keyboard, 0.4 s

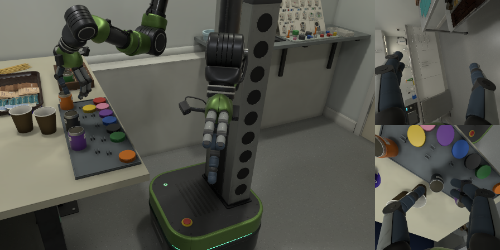R -356 421 940, 1 100 1, 91 -1 -41, 50, tips 0 -34 146, 12 33 146, -12 33 146. L 58 354 486, -14 46 -88, 7 89 45, 126, tips 0 75 145, 12 -74 147, -12 -74 147. Base. Camera 1306, 1 50 87, 100 -3 0

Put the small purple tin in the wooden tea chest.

R> d22 f13 s85 e3
